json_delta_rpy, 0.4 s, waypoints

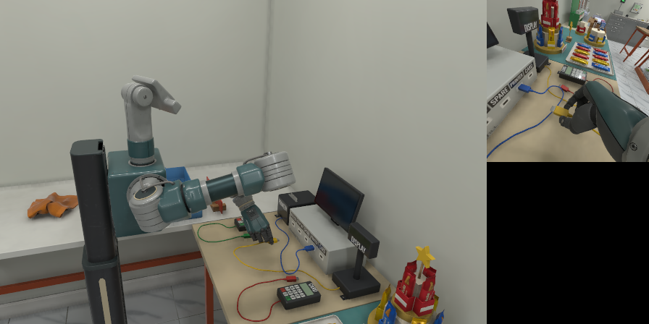R 457 -47 87, 42 -1 -91, -3 -100 0, 6, tips 15 31 125, 16 60 126, 7 44 67, -10 41 60, -21 40 54. Base. Camera 14 -1052 825, 30 88 -38, 95 -31 2

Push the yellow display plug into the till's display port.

{"arm": {"position": {"x": 66.9, "y": 62.6, "z": -10.6}, "rotation": {"roll": 0.0, "pitch": -0.6, "yaw": 0.7}, "grip": 0.00, "thumb": {"thumb_x": 1.0, "thumb_y": 9.0, "thumb_z": -3.0}, "index": {"index_x": 1.0, "index_y": -9.0, "index_z": -3.0}, "middle": {"middle_x": 0.0, "middle_y": 0.0, "middle_z": -2.0}, "ring": {"ring_x": 0.0, "ring_y": 1.0, "ring_z": -2.0}, "little": {"little_x": -0.1, "little_y": 1.0, "little_z": -2.2}}, "base": {"forward": 0.0, "left": 0.1, "turn_left": 0.0}}
